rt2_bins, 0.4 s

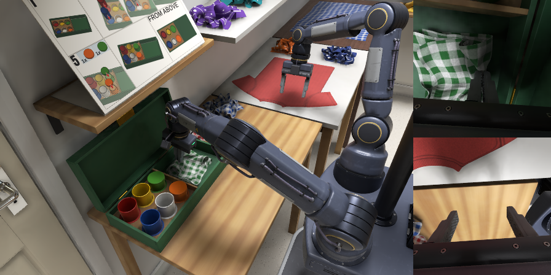R 376 -360 108, 0 34 -94, -100 0 0, 80. L 633 115 44, 17 0 -99, 99 -2 17, 3. Base. Camera 93 744 802, 42 -65 -64, -87 -49 -8

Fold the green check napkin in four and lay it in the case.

0 128 128 128 128 128 128 70 130 128 119 128 128 128 245 128 128 128
